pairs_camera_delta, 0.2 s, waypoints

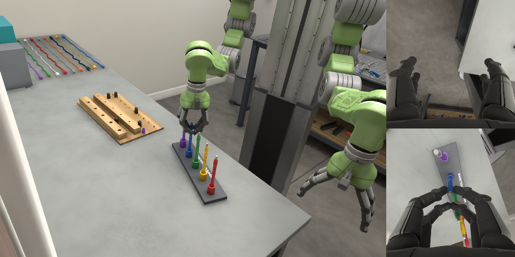R -3 1 960, -8 84 54, 99 -1 15, 8, tips 18 -12 146, 18 12 146, -18 5 144, -18 -6 144. L 338 183 677, -8 84 54, -76 -40 51, 126, tips 18 74 147, 18 -74 147, -18 -74 147, -18 74 147. Base. Camera 670, 8 -84 -54

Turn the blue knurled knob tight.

R: position x=-9 y=-2 z=+0 rotation rx=-2.5 ry=+24.0 rz=+16.0 grip=-8 thumb thumb_x=+0 thumb_y=+10 thumb_z=-4 index index_x=+0 index_y=-14 index_z=-6 middle middle_x=+0 middle_y=-7 middle_z=-3 ring ring_x=+0 ring_y=+7 ring_z=-3 | L: position x=+0 y=+0 z=+0 rotation rx=+0.0 ry=+0.0 rz=+0.0 | base forward=+0 left=+0 turn_left=+0.0
